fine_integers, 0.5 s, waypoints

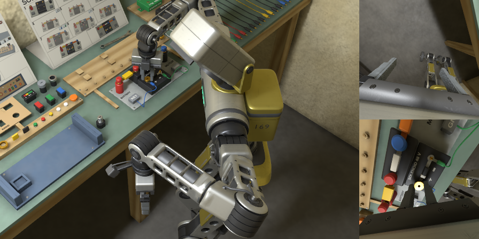R 285 -322 926, 0 0 -100, -99 16 0, 24. L 293 312 1115, 0 0 -100, 0 -100 0, 110. Base. Camera 277 1031 2279, -6 -64 -76, -100 5 4
28507,-32213,92645,-20282,23930,13,2360,29262,31182,111509,31413,10,2,11000,0,0,0

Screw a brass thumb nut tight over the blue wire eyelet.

28508,-32210,93038,-28090,13984,43,3860,29262,31183,111509,31413,10,3,11000,-4,1,0
